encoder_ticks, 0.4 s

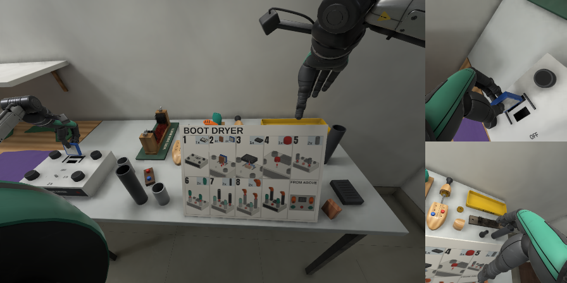R joints 105 18 -76 89 -118 93 -113, 556 22 342, 0 0 -100, 100 0 0, 96, tips 15 -12 123, 21 106 124, 4 106 125, -13 107 122, -28 104 102. L joints -9 73 36 55 64 -66 -27, 316 810 134, -28 17 -95, -91 -37 20, 6, tips 15 -36 124, 23 -57 126, 6 -57 125, -10 -43 56, -22 -42 51. Torso joints 238. Base. Head 27 33. Camera 137 41 539, 66 38 -64, 45 -89 -6
3244,2253,1185,3059,706,3109,758,96,15,-12,123,21,106,124,4,106,125,-13,107,122,-28,104,102,1942,2882,2458,2674,2777,1293,1736,6,15,-36,124,23,-57,126,6,-57,125,-10,-43,56,-22,-42,51,238,0,0,2048,2355,2428

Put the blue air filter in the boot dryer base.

3244,2253,1185,3060,706,3109,758,96,15,-12,123,21,106,124,4,106,125,-13,107,122,-28,104,102,1938,2870,2458,2680,2768,1304,1741,0,19,-55,117,21,-46,122,6,-48,121,-11,-42,56,-22,-42,51,238,0,0,2048,2355,2428
